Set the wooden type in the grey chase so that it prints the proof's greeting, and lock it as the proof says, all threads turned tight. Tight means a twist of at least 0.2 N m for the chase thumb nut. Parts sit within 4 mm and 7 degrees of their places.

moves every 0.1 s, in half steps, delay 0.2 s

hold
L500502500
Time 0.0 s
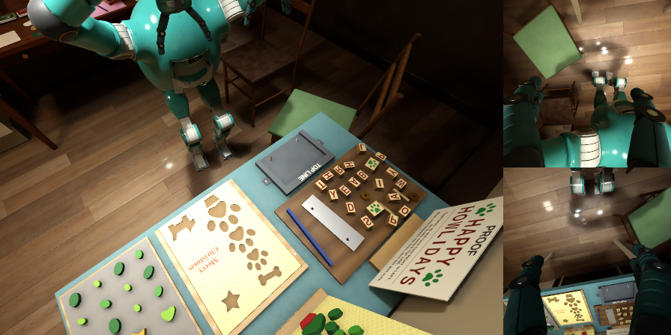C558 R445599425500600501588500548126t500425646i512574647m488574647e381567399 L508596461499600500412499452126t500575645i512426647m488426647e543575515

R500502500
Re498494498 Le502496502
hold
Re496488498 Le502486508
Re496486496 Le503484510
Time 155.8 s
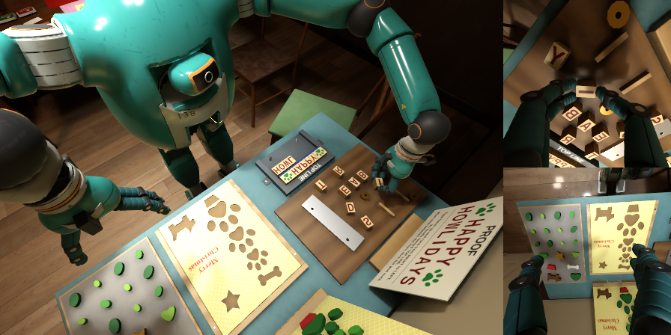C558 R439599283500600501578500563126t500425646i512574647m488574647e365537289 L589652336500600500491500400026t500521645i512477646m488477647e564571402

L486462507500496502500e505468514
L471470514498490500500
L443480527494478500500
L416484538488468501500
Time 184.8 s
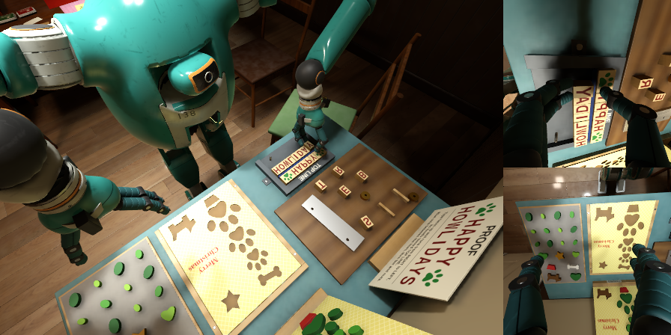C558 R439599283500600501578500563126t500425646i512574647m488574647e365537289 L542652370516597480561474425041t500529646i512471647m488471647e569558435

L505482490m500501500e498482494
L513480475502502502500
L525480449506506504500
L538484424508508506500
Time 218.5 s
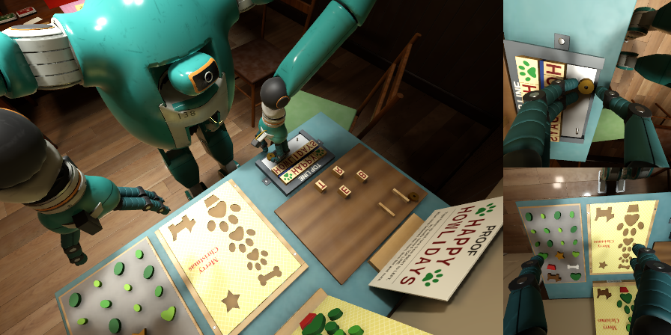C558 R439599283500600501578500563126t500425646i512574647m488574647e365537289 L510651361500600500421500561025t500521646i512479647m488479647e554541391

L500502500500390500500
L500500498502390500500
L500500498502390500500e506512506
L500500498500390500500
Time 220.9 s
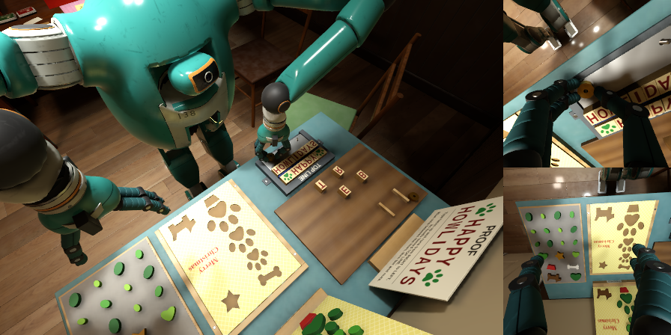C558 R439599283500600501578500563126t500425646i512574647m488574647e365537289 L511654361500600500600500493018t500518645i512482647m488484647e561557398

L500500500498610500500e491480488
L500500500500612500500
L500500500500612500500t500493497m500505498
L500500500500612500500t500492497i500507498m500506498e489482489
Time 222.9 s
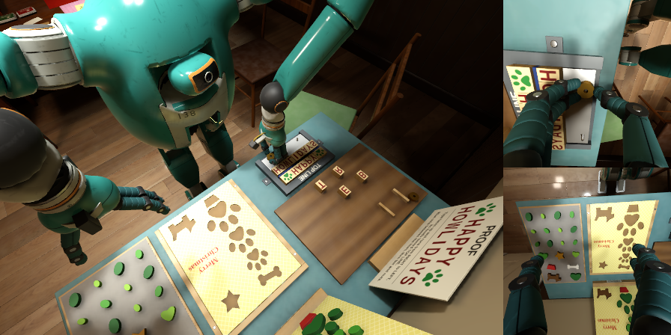C558 R439599283500600501578500563126t500425646i512574647m488574647e365537289 L510654361501600500453500588017t500518646i512483647m488484647e550539387

L500500500498612500500t500493498i500506498e502504502
L500500500498612500500
L500500500500600500500
L500500500500580500500
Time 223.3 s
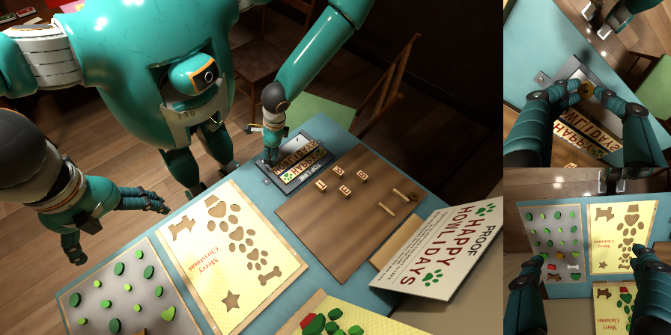C558 R439599283500600501578500563126t500425646i512574647m488574647e365537289 L510654361500600500535500594017t500518646i512483647m488484647e550539387

L500502500500546500500
L500500502500516500500
L500500502
Lt500492497m500505498
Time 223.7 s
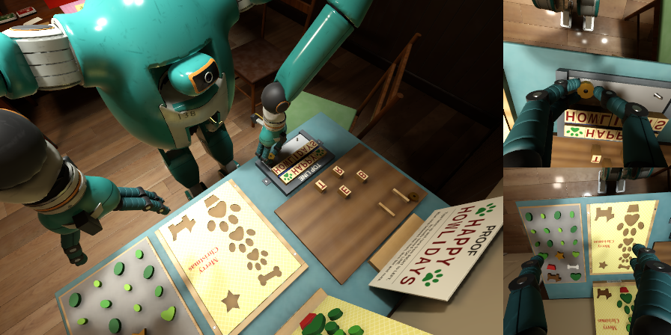C558 R439599283500600501578500563126t500425646i512574647m488574647e365537289 L510655361500600500574500567017t500518646i512483647m488484647e549538386

Lt500494497i500505498m500504498
Lt500498499i500502499m500501499
Lt500501500i500499500m500499500
Lt500502500i500498500m500498500
L500500500500496500500t500504500i500497500m500497500
L500498500500468500500i500497500m500497500
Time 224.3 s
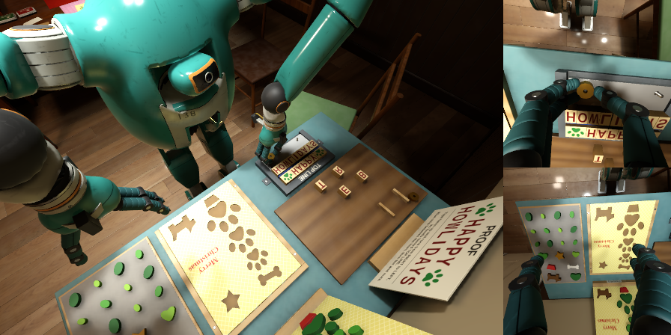C558 R439599283500600501578500563126t500425646i512574647m488574647e365537289 L511654361500600500575500566020t500519646i512481647m488482647e549538386

L498494500500434500500i500498500m500497500e506504508
L498490500500410500500
L498488500502396500500i500501500m500499500e511504513
L500488500502390500500e511504513
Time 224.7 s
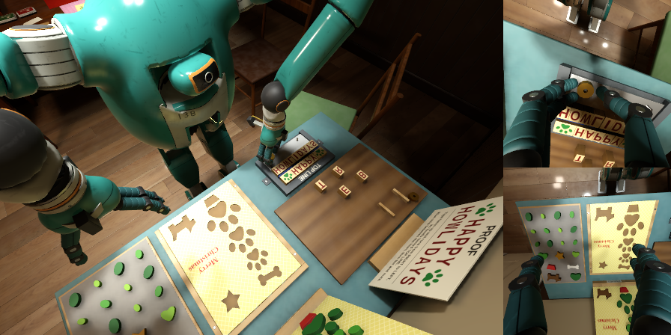C558 R439599283500600500578500563126t500425646i512574647m488574647e365537289 L510653361500600500540500592026t500522646i512478647m488479647e551539388

L500490500500390500500m500501500e511506513
L498496500500390500500e511512511
L498498498500388500500
L500500498502386500500e510514507
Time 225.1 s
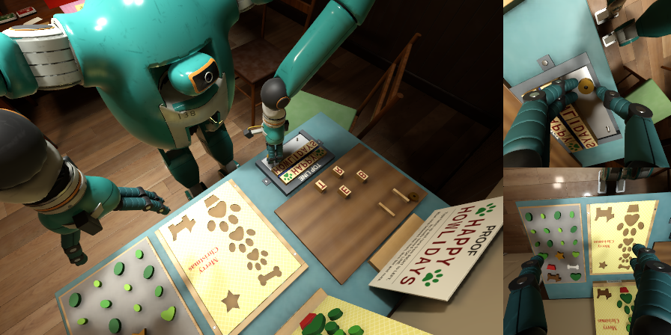C558 R439599283500600501578500563126t500425646i512574647m488574647e365537289 L510651362500600500460500592026t500522646i512479647m488479647e553540390

L500502498502390500500
L498500498500388500500
L498498498500388500500e508512508
L500500498500388500500
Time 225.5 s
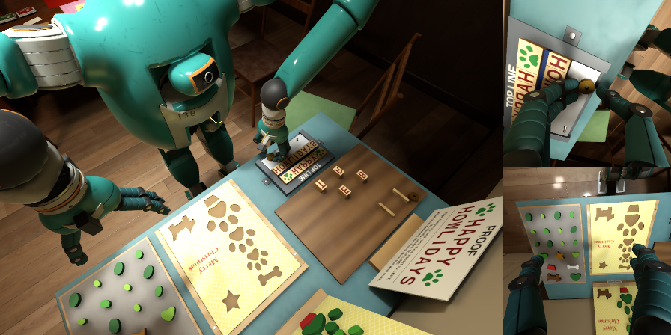C558 R439599283500600501578500563126t500425646i512574647m488574647e365537289 L510651361500600500409500540026t500522646i512479647m488479647e555543392

L500500498502388500500e506512506
L500500498502388500500
L502500498500388498500
L502502500500388500500e508514508
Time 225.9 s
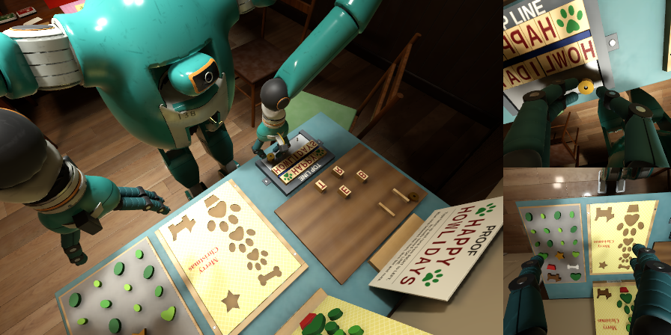C558 R439599283500600500578500563126t500425646i512574647m488574647e365537289 L510651361500600500413500450026t500522646i512479647m488479647e557546394

L502500500500388500500
L500500500502386500500e506512508
L502498500502388500500
L502500500500388500500e507512510
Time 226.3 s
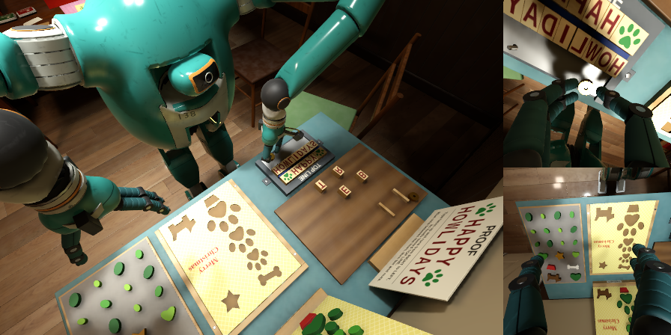C558 R439599283500600501578500563126t500425646i512574647m488574647e365537288 L510651361500600500469500405026t500522646i512479647m488479647e559549395

L500502502500388500500
L502504500500388500500e506516508
L502508500500388500500
L500510500502390500500e506522504
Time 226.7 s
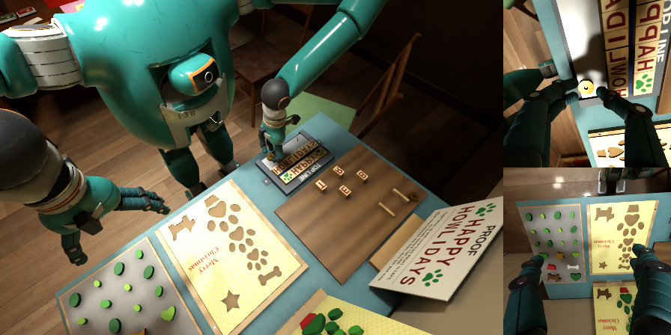C558 R439599283500600501578500563126t500425646i512574647m488574647e365537289 L510652361500600500560500420026t500522646i512479647m488479647e561553398

L500512502502392500500e506524504
L500512502500402500500e506522506
L500508500500420500500t500496500i500505500m500505500e504516506
L498504500500454500500t500495500i500506500
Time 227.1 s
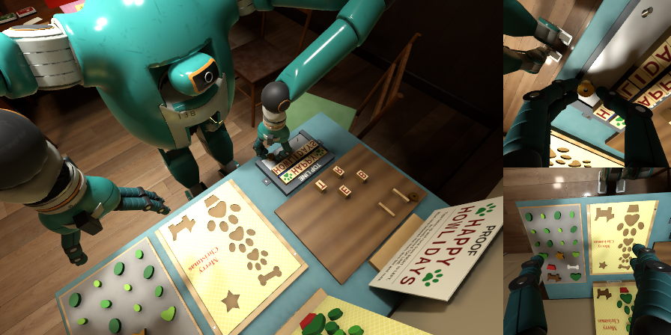C558 R439599283500600501578500563126t500425646i512574647m488574647e365537289 L511654361500600500599500486026t500522646i512479647m488479647e562558399

Lt500495500i500506500m500506500
Lt500499500i500501499m500506500
L502500500500506500500t500497499i500503499m500502499
L502500500500532500500t500494498i500506498m500504498
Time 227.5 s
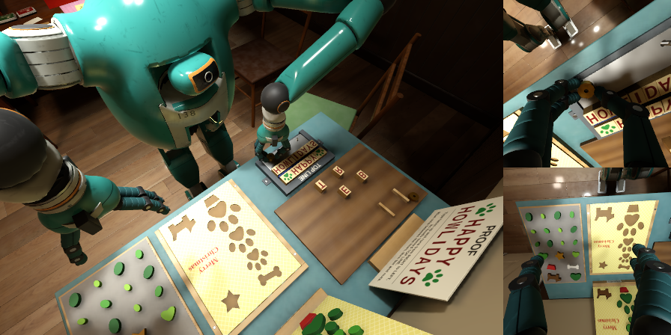C558 R439599283500600500578500563126t500425646i512574647m488574647e365537289 L510654361500600500600500507019t500519646i512483648m488483647e562559399

L502502500500562500500t500493497
L500502500500588500500i500507498e493484490
L500500500500606500500m500505498
L500500498500610500500
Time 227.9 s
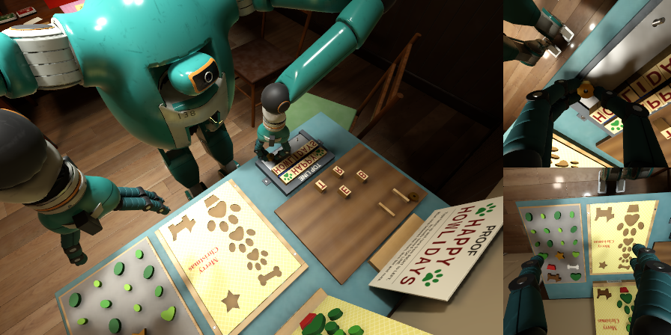C558 R439599283500600500578500563126t500425646i512574647m488574647e365536289 L510655361500600500594500465017t500518645i512483647m488484647e561557398

L500500498500610500500e493482488
L500500500498612500500
L500500500498612500500e491480488
L500500500498612500500t500493498i500507497m500506498
